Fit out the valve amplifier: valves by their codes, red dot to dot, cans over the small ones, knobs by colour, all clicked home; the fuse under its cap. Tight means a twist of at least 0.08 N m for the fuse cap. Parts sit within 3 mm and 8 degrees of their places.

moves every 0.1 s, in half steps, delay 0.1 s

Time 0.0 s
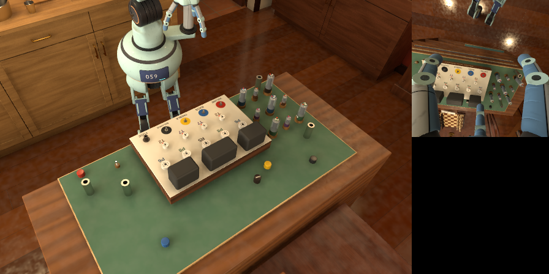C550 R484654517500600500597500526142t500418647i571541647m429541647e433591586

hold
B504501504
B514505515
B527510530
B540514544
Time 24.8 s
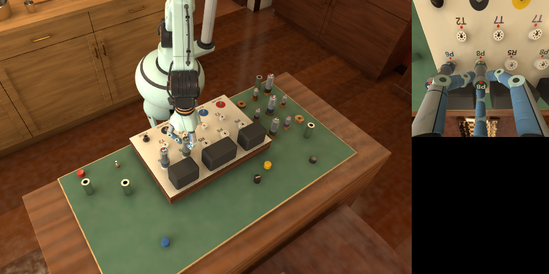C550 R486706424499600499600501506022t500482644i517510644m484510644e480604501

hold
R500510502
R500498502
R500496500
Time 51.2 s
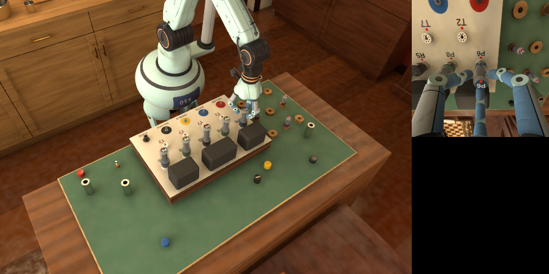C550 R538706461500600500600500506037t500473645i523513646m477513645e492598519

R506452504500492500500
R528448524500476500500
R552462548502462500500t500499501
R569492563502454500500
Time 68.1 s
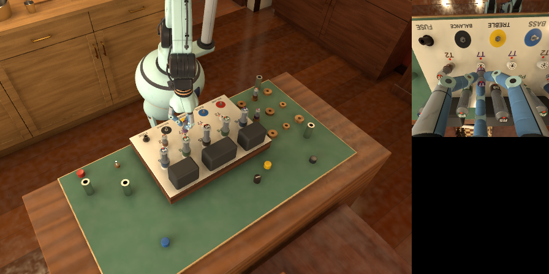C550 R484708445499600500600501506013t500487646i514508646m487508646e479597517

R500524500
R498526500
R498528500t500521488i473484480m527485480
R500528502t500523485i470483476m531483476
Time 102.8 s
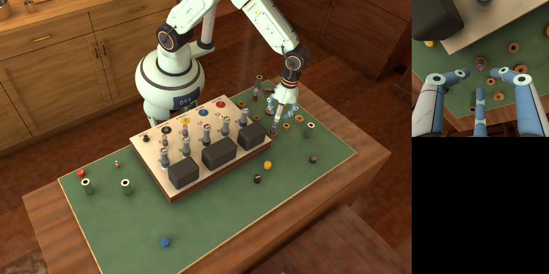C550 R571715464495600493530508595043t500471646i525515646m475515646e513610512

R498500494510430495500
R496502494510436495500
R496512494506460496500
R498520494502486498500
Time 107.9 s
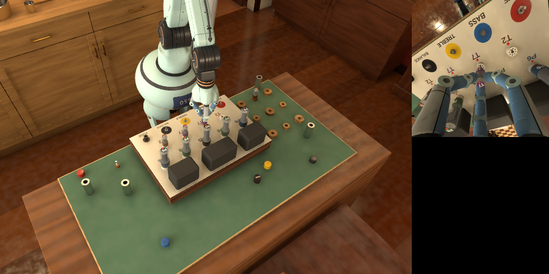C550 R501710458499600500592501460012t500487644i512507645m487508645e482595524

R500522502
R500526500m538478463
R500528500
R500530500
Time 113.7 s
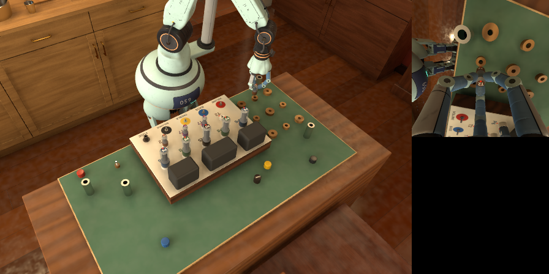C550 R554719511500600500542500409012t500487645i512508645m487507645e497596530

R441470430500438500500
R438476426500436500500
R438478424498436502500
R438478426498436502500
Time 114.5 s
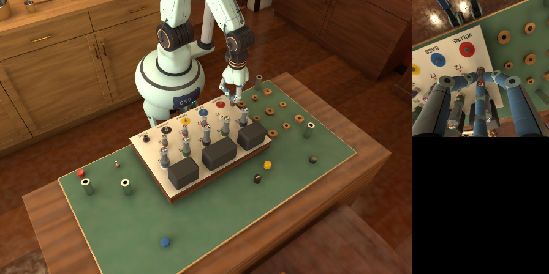C550 R527708480501600500598499481012t500487645i512508645m487507645e482593532

R458494449498458502500
R471502464498476502500
R482508479498492502500
R491508491
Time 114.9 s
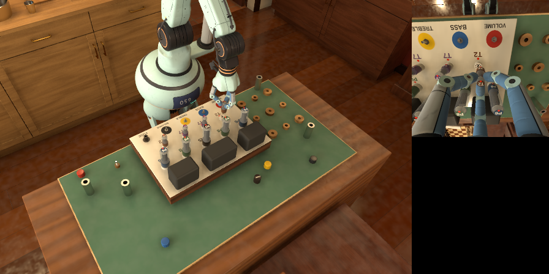C550 R519707471500600500600500506012t500487645i512508645m487507645e482593530

hold
hold
hold
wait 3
R500506500500498500500
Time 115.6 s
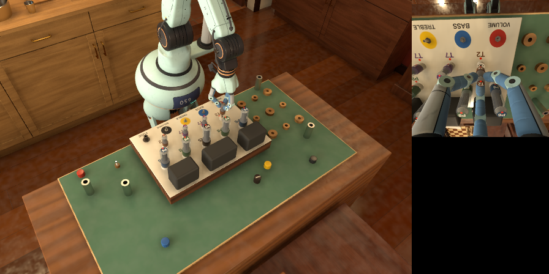C550 R519708470500600500600500507012t500487645i512508645m487507645e482593529

R502512500
R502518500500498500500
R500522500
R500526500
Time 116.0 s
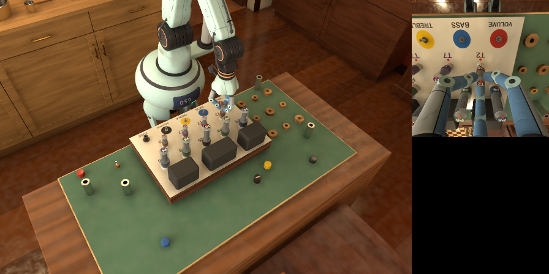C550 R519711470500600500600500508012t500487645i512508645m487507645e483594528

R500528500
R500528500
R500524500
R500526500
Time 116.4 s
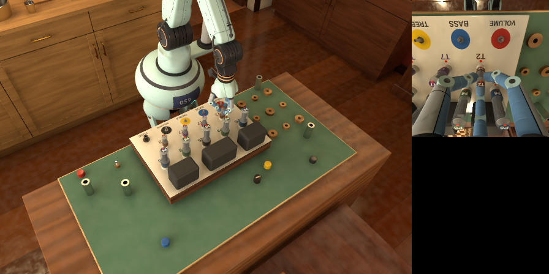C550 R519713470500600499600500508012t500487644i512508645m488508645e484594526

hold
R500524500
hold
R500522500
R500510500
R500498500
R500496500
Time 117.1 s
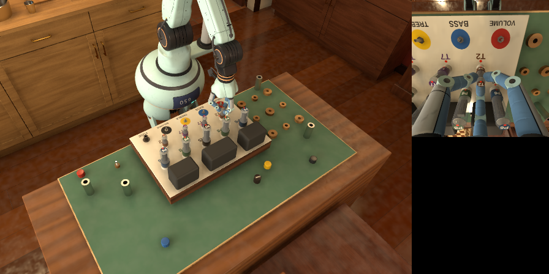C550 R519713470500600500600500508012t500487644i512508645m488507645e484595526

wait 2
R500500500t500517490i477486484m522487485
R500502500t500500499i499500500m501500500
Rt500498500i501501500m499501500
Rt500497500i503502500m497502500
Rt500490500i509506500m491505500
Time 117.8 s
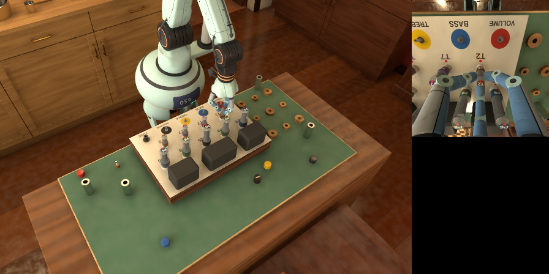C550 R519713470500600500600500508016t500484645i514508646m486508645e484594526

R500496500t500481501i516509500m484509501
R500476500t500486502i513507501m487507501
R504458506i507504501m493504501
R523456532
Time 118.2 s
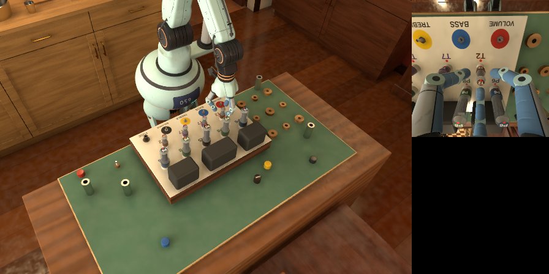C550 R519711470500600500600500508047t500468646i527516646m473516646e484594527

R541468563
R552490578
R556506582
R556514582
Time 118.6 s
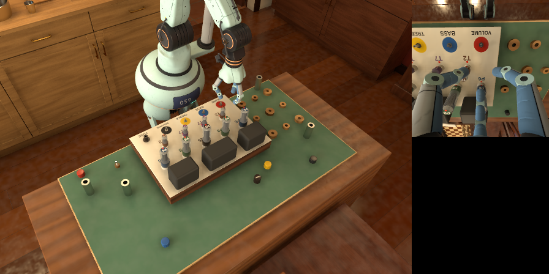C550 R527704481500600499600501508050t500467647i529517647m471517647e480592535

R556516582
R557518586
R557516584
R557516584
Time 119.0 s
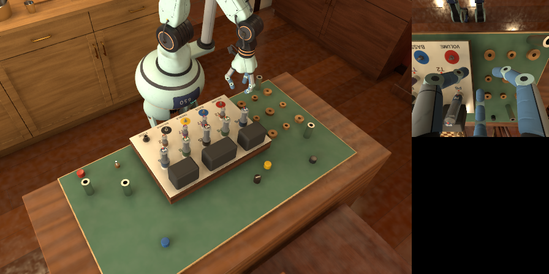C550 R539708499499600499600501508050t500467647i529517647m471517647e481592535

R557518584
R557518584
R557518584
R552520574
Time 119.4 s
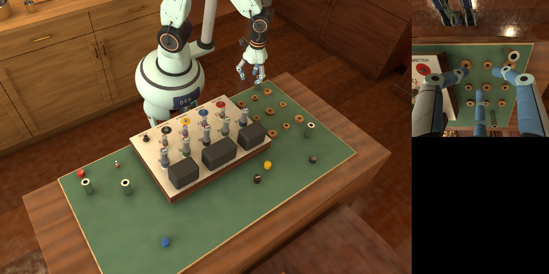C550 R551711518499600499600501508050t500467647i529517647m471517647e487593535

R545524567
R530522546
R516520525
R507512510
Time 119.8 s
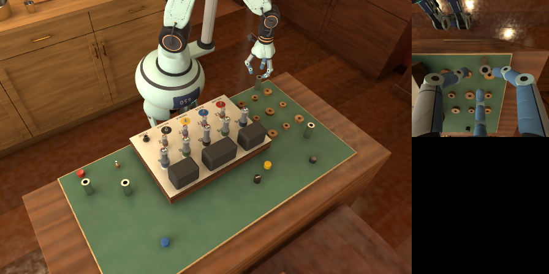C550 R560715531499600499600501508050t500467647i529517647m471517647e496595535

R502504502502498500500
hold
R500500500
hold
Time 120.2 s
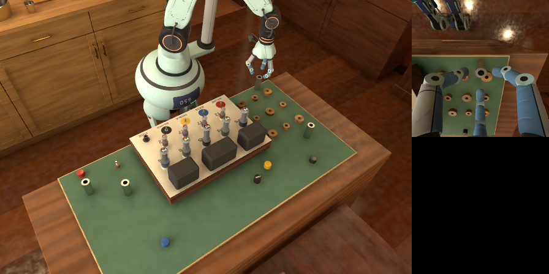C550 R561717533500600500600500509050t500467647i529517647m471517647e498596535

hold
R500526500t500512500i490494500m510494500
R500550500t500513500
R502552500t500513500i489493500m511494500
R502534500i495497500m505497500
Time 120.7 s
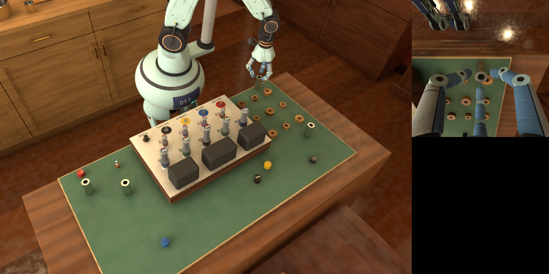C550 R561723533499600500600501509035t500476647i523513647m478513647e502597535

R498518500t500504500i495497500m505497500
Rt500506498i493496497m507496497
Rt500516492i480488488m520489488
Rt500524485i470483478m529483478
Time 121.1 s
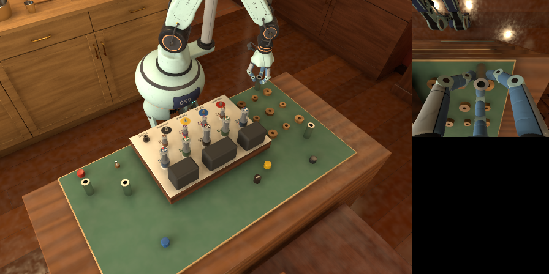C550 R561727533500600500600500509023t500482647i517510647m483510647e505599534

Rt500521487i473484481m526485482
R500496500i474485482
R498476496t500523487i471483479m528483480
R495454490t500525485i468481475m531482476
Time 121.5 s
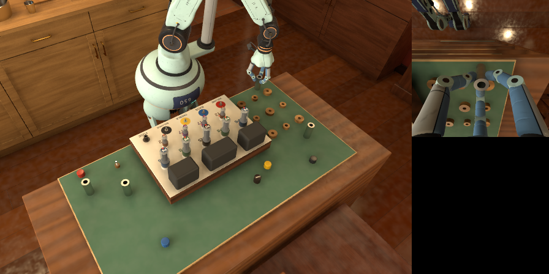C550 R561727533500600500600500509020t500484646i516510646m484509646e505599534

R480438469t500526484i467481474m532481475
R464436447
R453444431500502500500
R448458424
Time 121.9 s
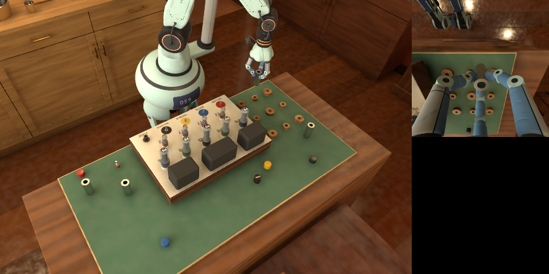C550 R557715526500600500600500509019t500484645i516510646m484509646e493595534

R444464418
R443468416
R443468416
R446468418
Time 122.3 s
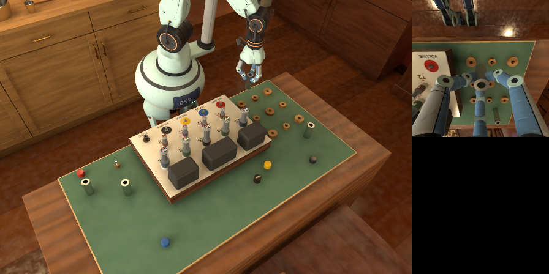C550 R545706509501600501600499508019t500484645i516510646m484509646e481592536

R446468418
R444468418
R443470416
R443470416
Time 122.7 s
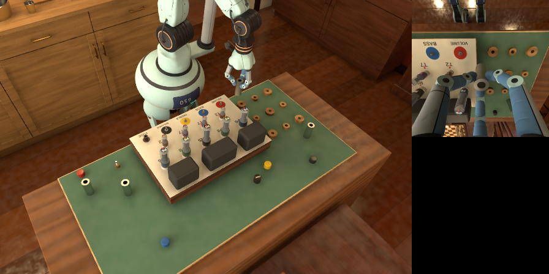C550 R533699491501600501600499508019t500484645i516510646m484509646e476591539

R448474422
R455482431
R468496450
R479504467
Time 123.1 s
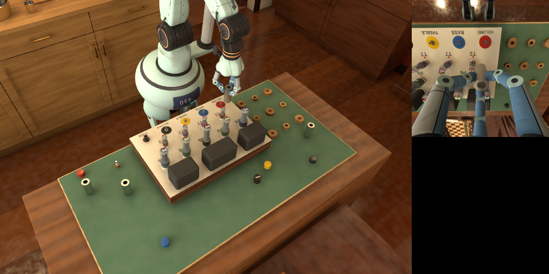C550 R521693474500600501600499508019t500484645i516510646m484509646e477591538

R491504485
R498502496498500500500
Ri468480474m533482474
hold
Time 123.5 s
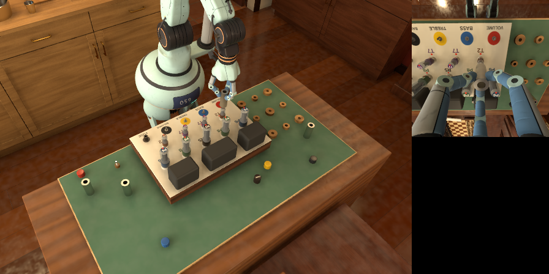C550 R518694470500600500600500508019t500484645i516510646m484509646e478592536

hold
hold
hold
R500510500
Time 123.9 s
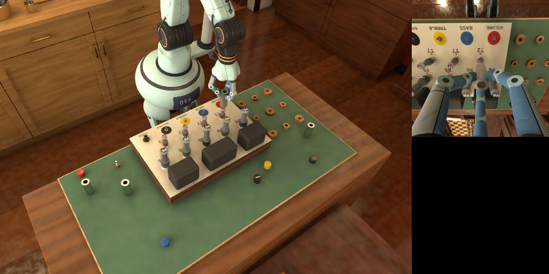C550 R518694470500600500600500508019t500484646i516509646m484510646e478592536

R500520498
R500532498
R498542500
R498546502
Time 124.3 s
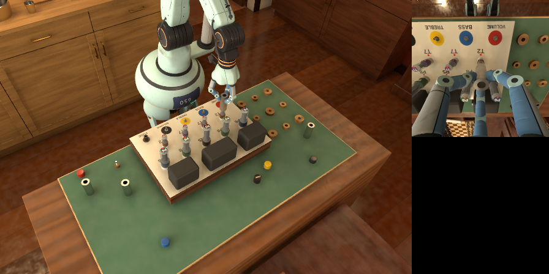C550 R518699470500600500600500508019t500484646i516509646m484510646e479592534

R500546500
R500546500
R500544500i466481473
R500540500
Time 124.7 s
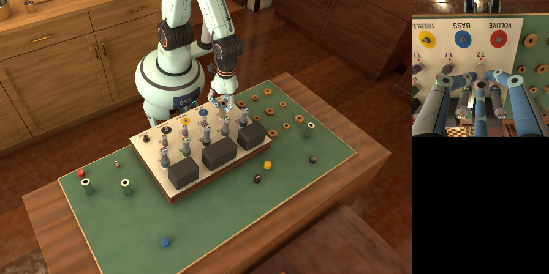C550 R518710470500600500600500508019t500484646i516509646m484510646e482594529

R500534500
R498530502
R498534502t500529481i464479470m535479471
Rt500530479i463478468m537478469
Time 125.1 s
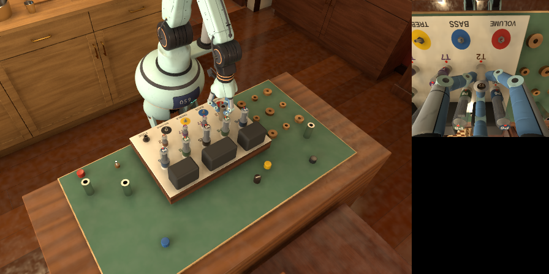C550 R518714470501600499600499508019t500485645i516509645m484510645e484594526

Rt500532478i461478466m538477466
Rt500532477i461477465
Rm538477465
R500520500
R500508500
R500496500
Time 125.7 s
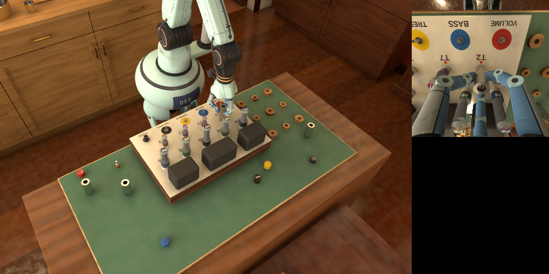C550 R518714470501600499600499508019t500485645i516509645m485510644e485595526

R500494500
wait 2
R500500500t500518491i477487486m522486486
R500502500t500500499i499500500m501500500
Rt500498500i501501500m499501500
Rt500496500i503502500m497502500
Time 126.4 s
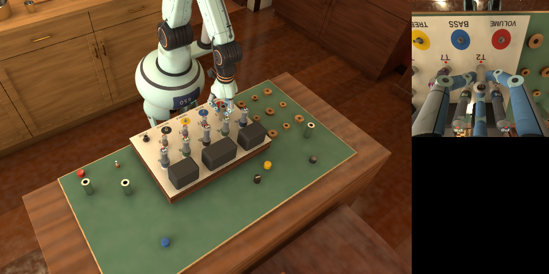C550 R519714470500600500600500508021t500483645i517509646m484510645e484595526

Rt500489500i509505500m491505500
R498496500t500485501i512507501m487507501
R500472500t500489501i509505501m491505501
R504446500m496502501
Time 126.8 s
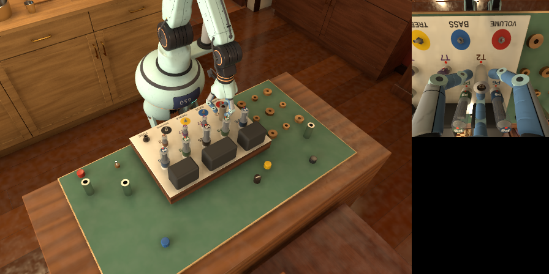C550 R518714470500600500600500508040t500473646i525514646m476515646e484594526

R520426498i501501500
R540418497
R572436495
R598466491
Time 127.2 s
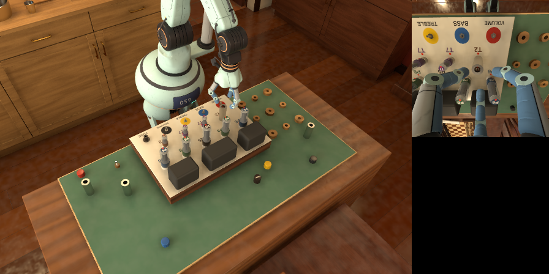C550 R523699470500600499600500508050t500468646i529517647m472517647e481593532

R610494490
R608510490
R608516492
R608520492
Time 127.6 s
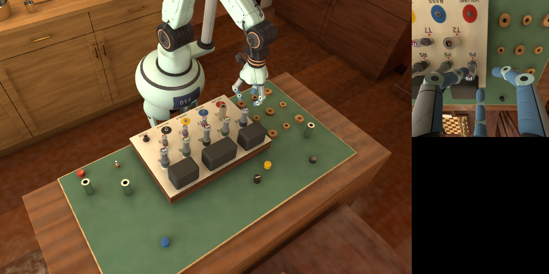C550 R545695467499600500600501508050t500468646i529517647m472517647e490596524

R608526490
R606530490
R604534492
R604536492
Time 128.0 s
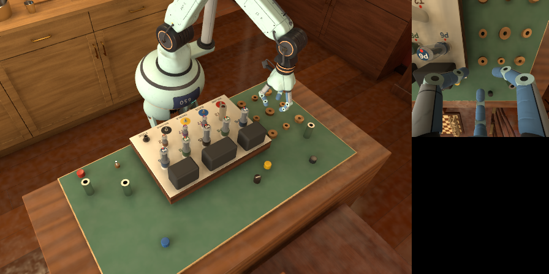C550 R569700465499600500600501508050t500468646i529517647m472517647e506605515

R604540490500498498500
R600544490
R592546491
R582544492
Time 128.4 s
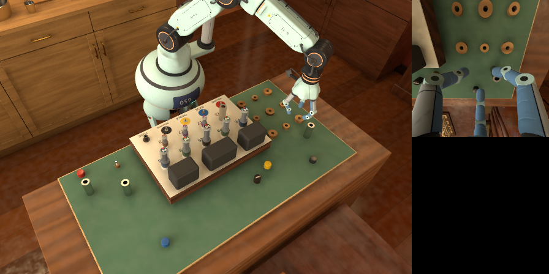C550 R591708464499600500600501509050t500468646i529517647m472517647e523618509

R558538496
R532530498
R512516499
hold
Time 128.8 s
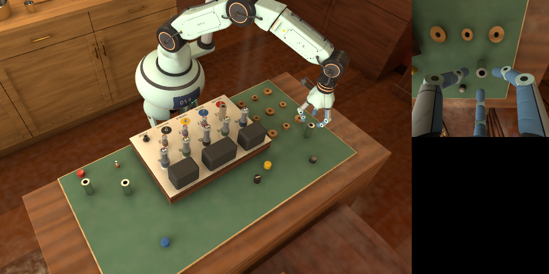C550 R604716463499600500600501509050t500468646i529517647m472517647e533630506

R500500500500500500500
hold
hold
R498526498t500512500i490494500m510493500
R498548498
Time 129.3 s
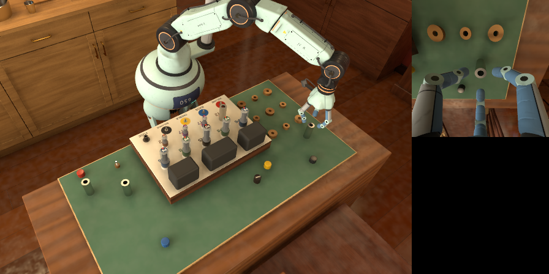C550 R605717463500600500600500509050t500468646i529517647m472517647e533631506

R500548500t500512500i490494500m511493500
R500534500t500503499i495497498m505497498
R500518500t500515493i481489490m519489489
Rt500503499i497498499m504498499
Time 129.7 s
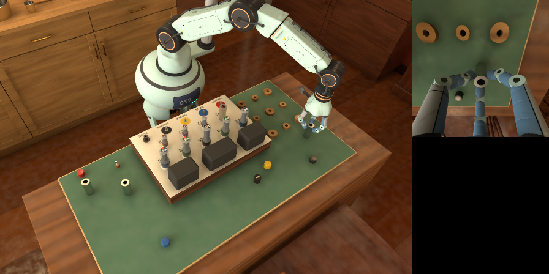C550 R604726462500600500600500509025t500480646i518511646m482510647e535634504

Rt500516493i481489490m519489490
Rt500528484i467481476m533481475
Rt500534477i461477464m539477463
R500498500i461478465
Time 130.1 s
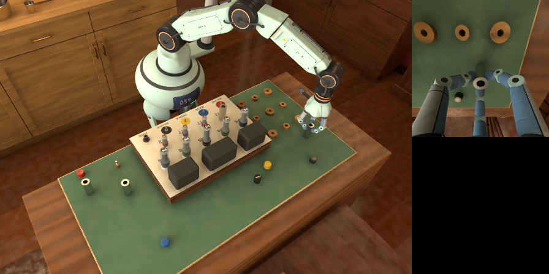C550 R605727462500600500600500509019t500483646i516509645m485508645e535634504

R498476500
R494446500m539478464
R482420499
R466408499
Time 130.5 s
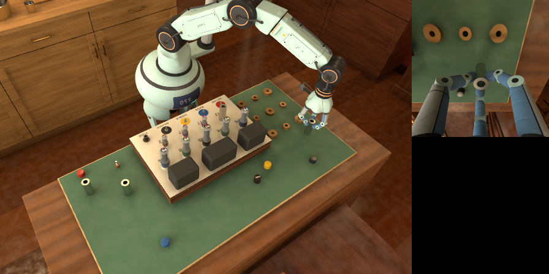C550 R603719462500600500600500509019t500484645i516510645m485509645e534631505

R446414498
R430422497
R415434494
R407448495
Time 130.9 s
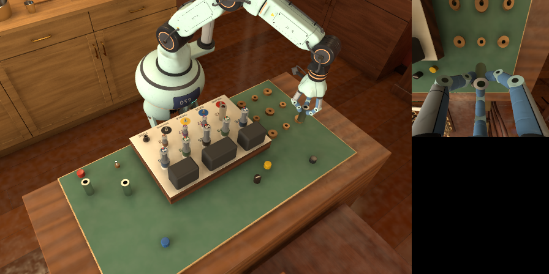C550 R590701462500600500600500509019t500484645i516510645m485509645e523618508

R403454495
R399458496
R397462494
R399468494
